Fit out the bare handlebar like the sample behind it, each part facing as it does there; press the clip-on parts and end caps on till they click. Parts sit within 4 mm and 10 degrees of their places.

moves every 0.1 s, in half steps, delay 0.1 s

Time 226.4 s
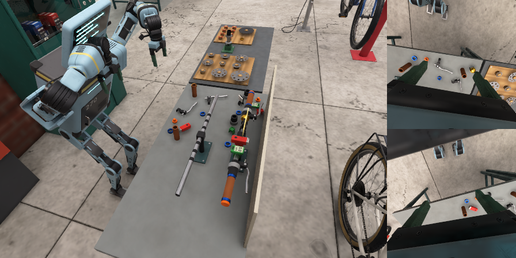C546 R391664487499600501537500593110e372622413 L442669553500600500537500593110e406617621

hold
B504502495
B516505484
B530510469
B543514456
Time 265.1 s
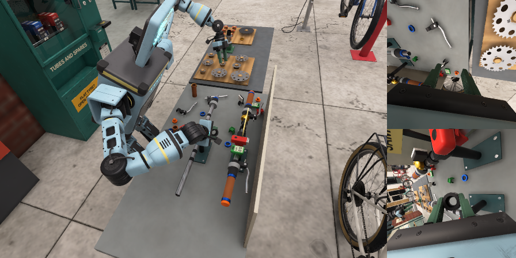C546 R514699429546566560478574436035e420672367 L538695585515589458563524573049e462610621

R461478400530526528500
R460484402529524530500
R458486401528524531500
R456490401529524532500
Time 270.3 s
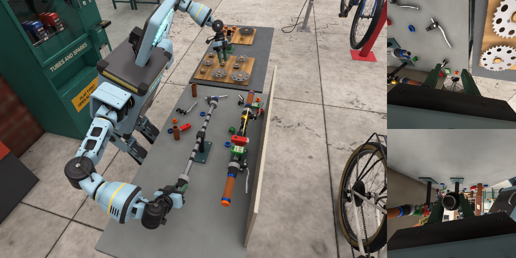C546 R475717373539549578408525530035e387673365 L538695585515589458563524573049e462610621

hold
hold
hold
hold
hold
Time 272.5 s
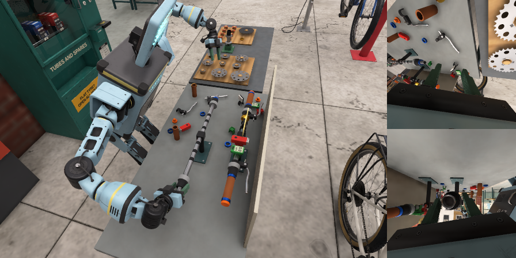C546 R475717373539549578408525530052e387672365 L525694590511582443578529556049e449624638

L472508487490524494500e485554531
L471508482491526492500e492558528
L472510477489528491500e494558525
L475510472489532491500e502562523
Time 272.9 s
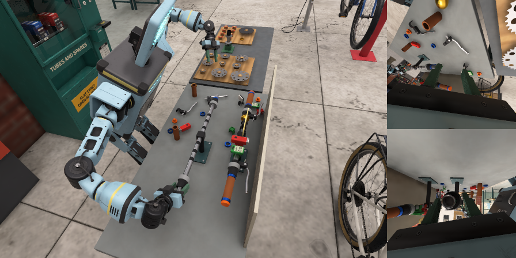C546 R475717373539549578408525530052e387672365 L519696587504576436588528539049e445636644

L475508468490534489500e513562517
L476508466493536489500e514562516
L477506465494538487500e521560511
L479504461495540485500e529556506
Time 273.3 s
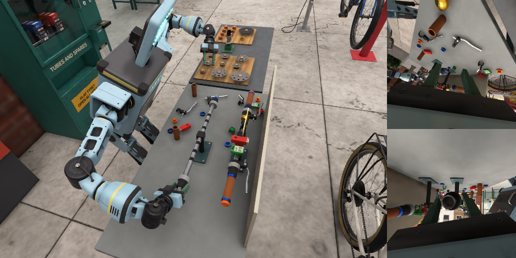C546 R475717373539549578408525530052e387673365 L514698580493572431597523513049e447649648

L481504459496540483500e531552503
L482502461497540482500e537544497
L484498462500542481500e544540494
L486496463503542480500e549532490
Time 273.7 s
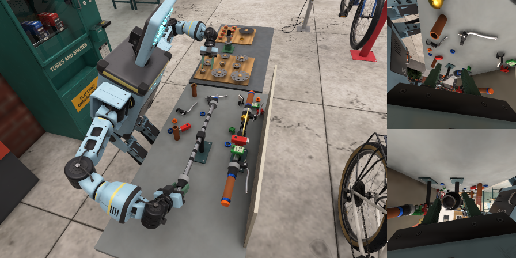C546 R475717373539549578408525530052e387673365 L509698572481571432598510483049e454660649

L487494464504542479500e551524487
L490494468507542478500
L492492471509542478500
L494490475509540478500e549506481
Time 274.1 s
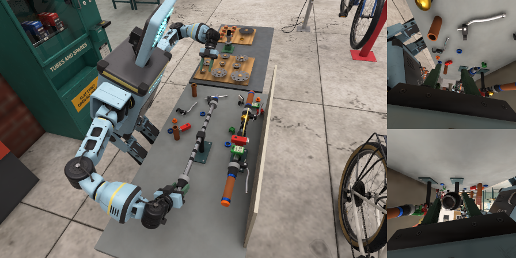C546 R475717373539549578408525530052e387673365 L507697564472577442588496453049e464666646

L495490478511538479500
Re498498499 L497488482512536477500e543488480
Re498502499 L500488486515534476500e540480478
Re498500499 L501482487516536475500e538472477
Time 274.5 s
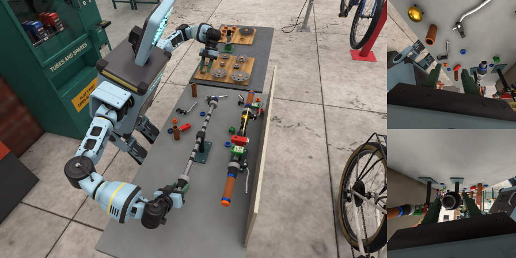C546 R475717373539549578408525530052e387672365 L506695559471585457570488430049e475667642

L504482490517532477500e535476475
L504482493515528479500e528472478
L505482496517526480500e527472479
L507480497517522480500e525472478
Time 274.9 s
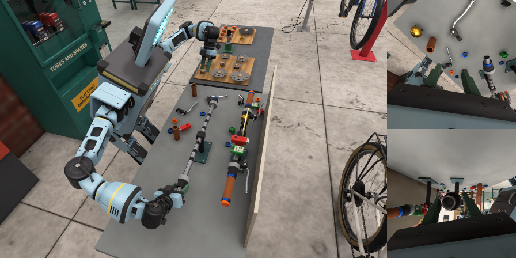C546 R475717373539549578408525530052e387673365 L506692557478594474549487414049e482661637

L507482500516520482500e517472485
L506482501515518483500e514472485
L506484501514516485500e511472486
L506486501513512487500
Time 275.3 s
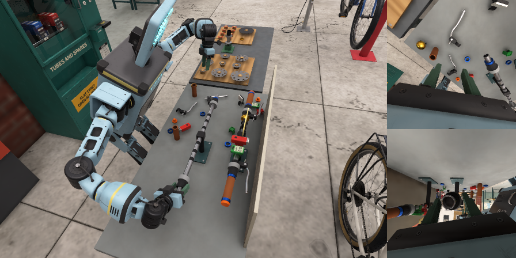C546 R475717373539549578408525530052e387672365 L508688557489599488533492406049e486655633

L504486500510510488500
L503486502508510491500
L503490502507508493500e503482492
L504492500506504494500
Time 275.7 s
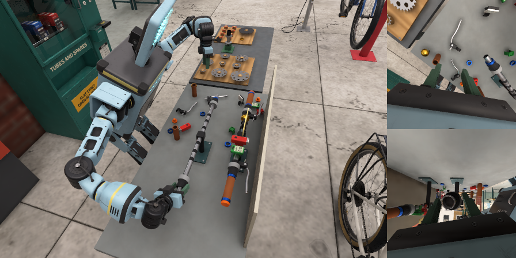C546 R475717373539549578408525530052e387672365 L509685557497600497524498403049e488651630

L502496501505502496500
L502498501
hold
L500500500
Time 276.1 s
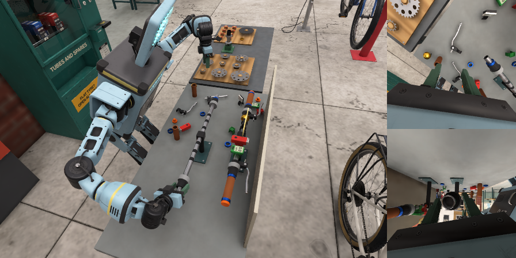C546 R475717373539549578408525530052e387672365 L509683558500600500522500402049e489648629

hold
hold
R498488503 L516508489500516496500
R496474510 L536516476504536490500
R492458516 L552524466508554486500
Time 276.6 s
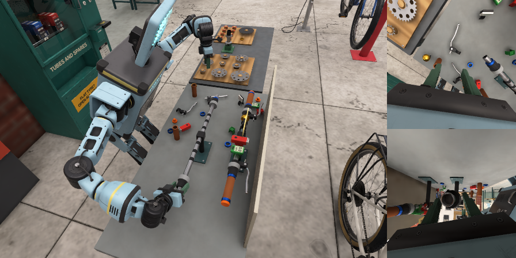C546 R474715374539549578408525530052e386672365 L512685556502600501514500401049e489648629

R489448521 L559528462510566485500e535496463
R476438523496504500500 L558532463514570485500e533494462
R464436524493508500500 L556534467517572485492e533498459
R448440519490510501500 L553536467518572486500e531502463
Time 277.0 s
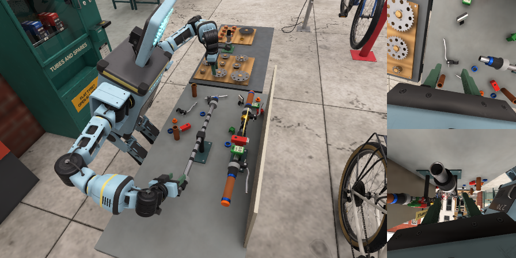C546 R471704378541551576409526532052e380669366 L524691548514599506466510406048e497647621

R441450515487508501500 L551540468522572488500
R447466514488502504500 L549542467525570487500
R454484516491496506500 L547544466526570488500
R467490515495494504500 L547546466528570489500
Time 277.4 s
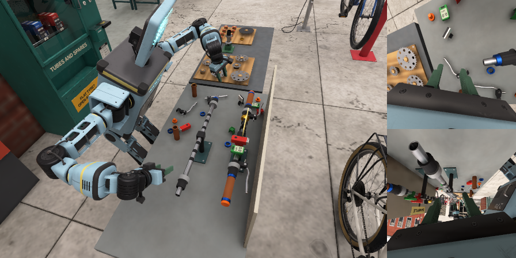C546 R459694382542558570409527533052e365663371 L535700541527596511426528439041e504649612

R476490511 L547548466530568490500e526506455
R487492506 L546548465532568490500e525506452
L547550463532566490500e523508456
L548552461535566489500e523508453
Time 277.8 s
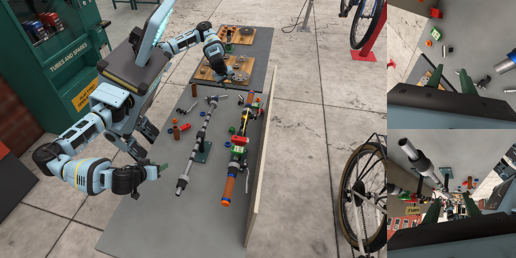C546 R455693384540559570408526531052e361661373 L545710534541590515410542491041e510651602

L549552460538564488500
L549550455538562488500
L549554453540562489500
L552550450543560487500
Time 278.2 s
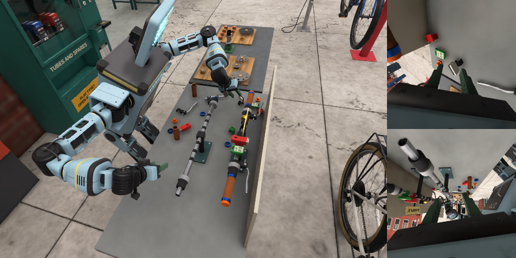C546 R455693384540559570408526531052e361661373 L555722524555582517422544545041e515653590

L556550452548558488500
L560548453550556489500
L560544457550552491500
L558534468546544491500
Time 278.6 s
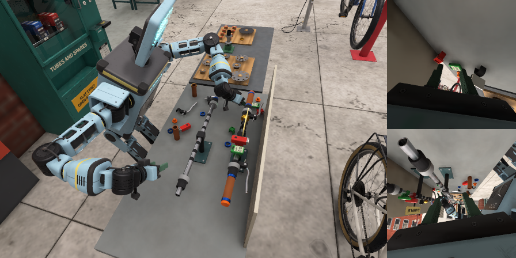C546 R455693384540559570408526531052e361661373 L568732514569570517454525585041e518657574

L550526480540536492500e501508446
L539516491529524495500
L527506498518514497500
L513502501508508498500
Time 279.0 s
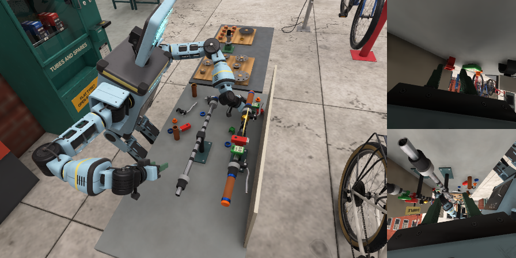C546 R455693384540559570408526531052e361661373 L577737510576562518476502597041e519660563

L505500503
L501500503500500500500
hold
L503500499
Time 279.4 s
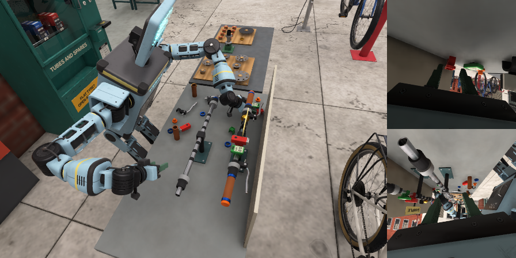C546 R455693384540559570408526531052e361661373 L579738511577561517479499598041e519660562

L520504506
L539508513499502502500
L549512516
L546512513e501522506
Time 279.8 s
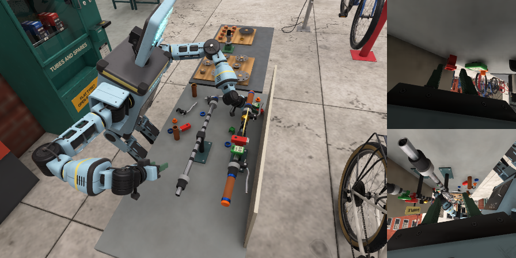C546 R455693384540559570408526531052e361661373 L584739512577562517479500598041e519661563

L535508508e502526504
L523504505e501522510
L512502503
hold
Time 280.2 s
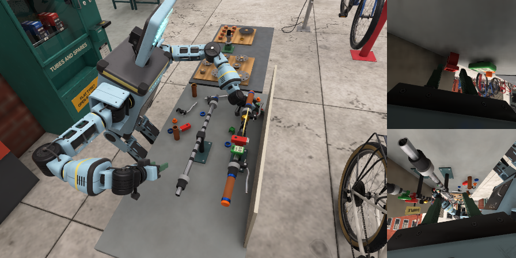C546 R455693384540559570408526531052e361661373 L591740514577562516479500598041e519666564

hold
L498500499500500500460
hold
hold
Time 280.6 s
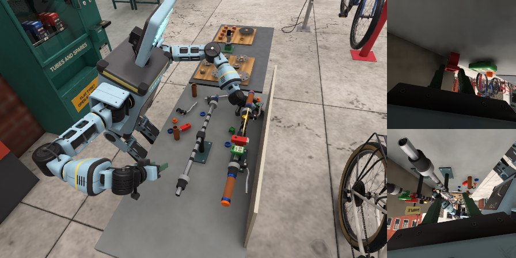C546 R455693384540559570408526531052e361661373 L591740514577562516479500598026e519666564

hold
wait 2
L489488498
L480476494
L472476492
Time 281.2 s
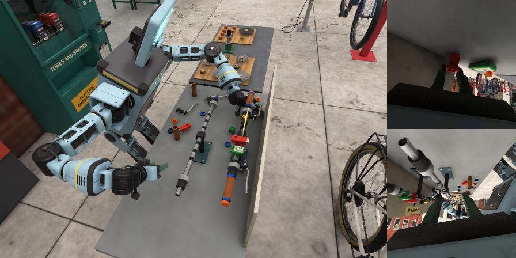C546 R455693384540559570408526531052e361661373 L590740514577562516479500598025e519666564

L464484489
L450492485498500503500
L439494481496500507500
L425480477492496514500
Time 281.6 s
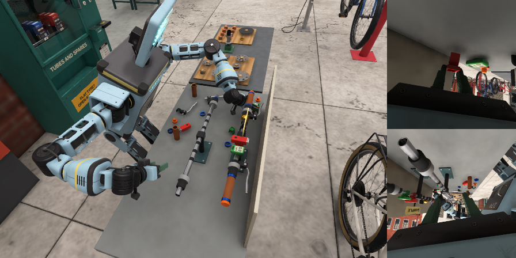C546 R455693384540559570408526531052e361661373 L582736511576563516479500598025e519662566

L417464474488490519500
L421444476486486522500
L427430480486484522500
L432416481487486520500
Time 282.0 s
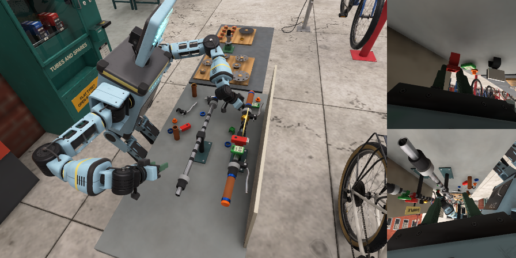C546 R455693384540559570408526531052e361661373 L566728506567572515473505596025e518656568

L433412482487490518500e488448511
L438408482486500515500e486446519
L440406483488512511500e483446532
L440406483490526505500
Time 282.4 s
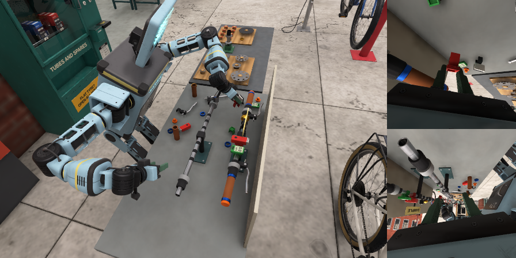C546 R455693384540559570408526531052e361661373 L551710503557582511467511594025e516645571

L437412487492536502500
L439426488492536502500
L445442489492530505500
L458460492495518504500
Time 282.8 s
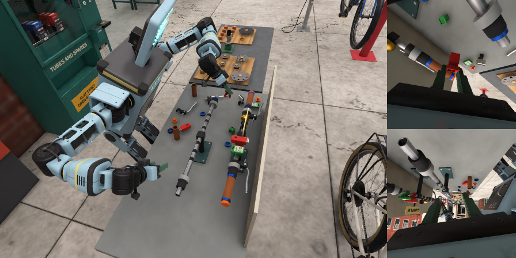C546 R455693384540559570408526531052e361661373 L538691500555583492488517598025e512636580

L471474494498508503500
L486488496
hold
hold
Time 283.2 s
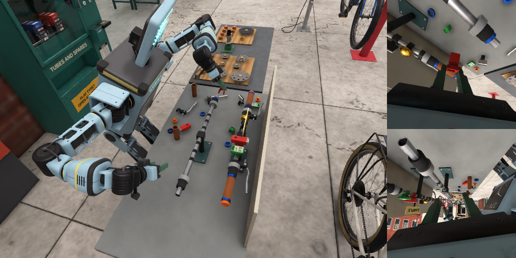C546 R455693384540559570408526531052e361661373 L531685498552584486496519598025e510634583

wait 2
B500499500
B498496500
B497491500
B495486500
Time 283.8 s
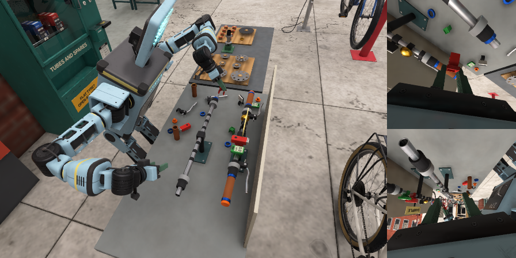C546 R455693383540559570408526531052e360661373 L531685498552584486496519598025e510634582

B493482500
B491478500
B490474499
B489471499
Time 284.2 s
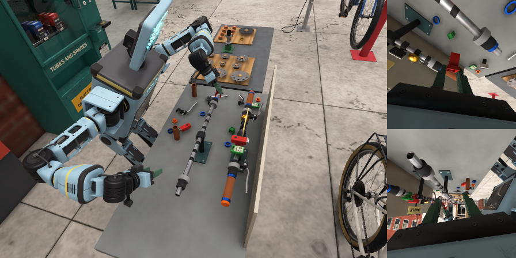C546 R449693376540559570408526531052e356661366 L525685491552584486496519598025e505634576

B488468500
B488466500
B487464499
B486463499
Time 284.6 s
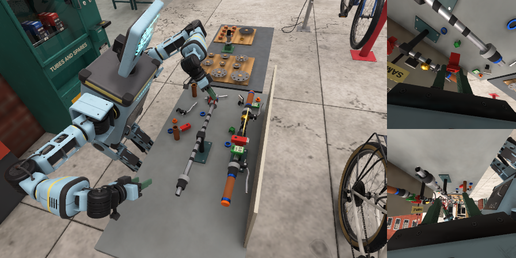C546 R439693364540559570409526531052e346661355 L516685478552584486496519598025e496634565

B486462500
B486462500
B486463499
B486464499
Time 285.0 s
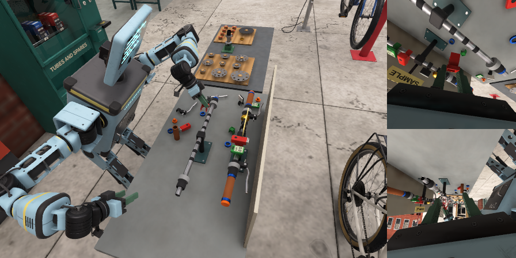C546 R428693350540559570409526531052e336661341 L505685464552584486497519598025e486634551

B487466500
B488468500
B489471500
L500500500499500502500 B490474499
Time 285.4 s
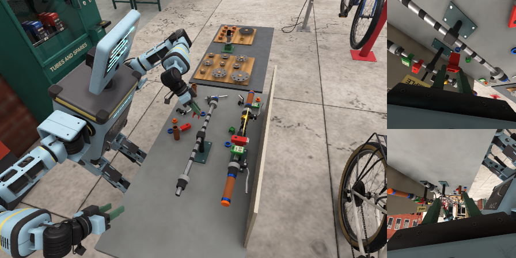C546 R418693338541559570409526531052e325661329 L495685452552584486497519598025e476634538

B492478499
B493482500
B495486500
R502500501499500502500 B496491500
